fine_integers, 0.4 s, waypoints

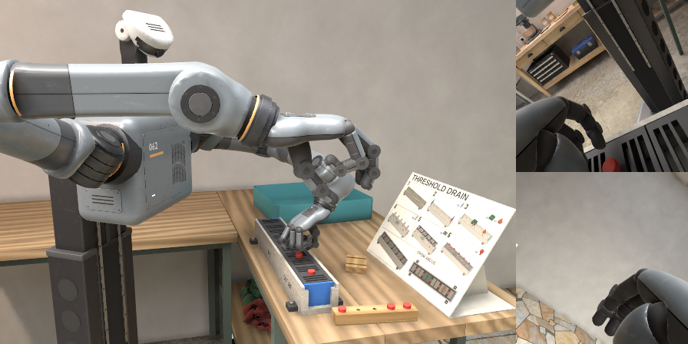R 588 -343 426, 45 22 -87, 79 37 50, 31, tips 17 23 124, 26 71 124, 6 70 124, -13 40 66. L 420 188 98, -1 -2 -100, 71 71 -2, 17, tips 17 -23 108, 26 -70 109, 6 -44 74, -13 -41 66. Base. Camera 645 -904 565, -30 93 -21, 95 31 0
58820,-34346,42555,14990,23650,6317,3103,1688,2300,12362,2569,7060,12419,560,7046,12447,-1311,4022,6624,42007,18774,9777,-12018,-28966,307,1738,1672,-2281,10768,2606,-6987,10896,560,-4352,7441,-1313,-4051,6644,0,0,0

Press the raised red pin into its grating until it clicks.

58839,-34329,42547,14989,23650,6314,3175,1712,2316,12361,2515,6989,12414,560,6990,12445,-1329,4001,6604,43691,19691,9884,-12008,-28945,396,1795,1683,-2288,10769,2624,-7035,10921,560,-4372,7366,-1331,-4052,6578,-2,0,-4
